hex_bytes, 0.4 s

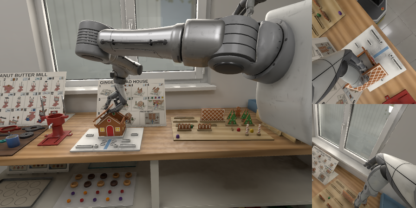R 386 -114 922, -30 94 13, -20 -19 96, 104, tips 9 -10 133, 25 112 135, 7 113 135, -11 113 131. L -251 278 897, -75 66 0, -66 -75 1, 2, tips 17 -39 134, 26 -57 136, 8 -57 135, -11 -46 60. Base. Camera 1281, -1 27 96, 100 2 0

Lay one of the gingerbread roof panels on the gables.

8008008008008008000008008008008008008008008008008008008007F47DC8117FB7E57E1FFF80080080080280080C800800800800800800800800800
